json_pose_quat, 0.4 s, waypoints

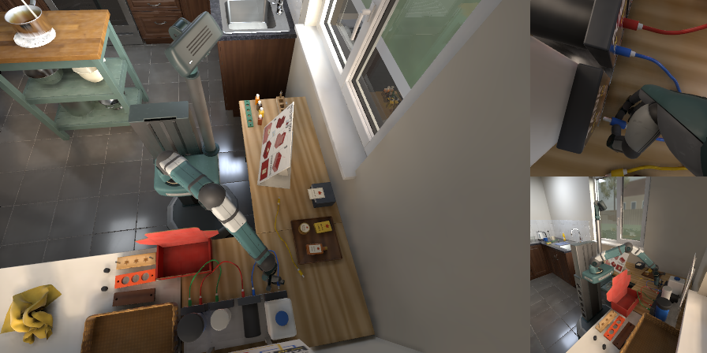R 614 435 796, 45 67 -59, -20 -57 -80, 4, tips 16 31 106, 20 55 108, 7 45 63. Base. Camera 640 282 2037, -43 12 -89, 15 99 6
{"arm": {"position": [0.614, 0.435, 0.796], "rotation": [0.421, -0.870, 0.194, -0.166], "gripper": 0.004, "thumb": [0.016, 0.031, 0.106], "index": [0.020, 0.055, 0.108], "middle": [0.007, 0.045, 0.063]}, "base": [0.000, 0.000, 0.000]}

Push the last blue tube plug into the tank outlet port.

{"arm": {"position": [0.620, 0.436, 0.798], "rotation": [0.419, -0.871, 0.192, -0.168], "gripper": 0.000, "thumb": [0.016, 0.035, 0.103], "index": [0.020, 0.047, 0.104]}, "base": [0.000, 0.000, -0.001]}
